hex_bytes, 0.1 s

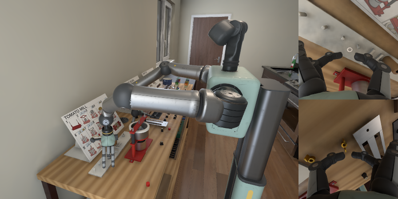R -71 641 1152, 21 96 19, 71 -28 65, 14, tips 0 -17 129, 23 101 131, 0 15 131, -23 101 131. L -225 647 775, 1 100 0, -15 1 99, 27, tips 0 23 129, 23 -102 129, 0 -21 130, -23 -99 132. Base. Camera 676, 0 36 93, 100 -1 0

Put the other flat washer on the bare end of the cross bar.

800800800800800800E2E80080080080080080080080080080080080080B80981F7EB7FE8ABCA4800800800800800800800800800800800800800800800
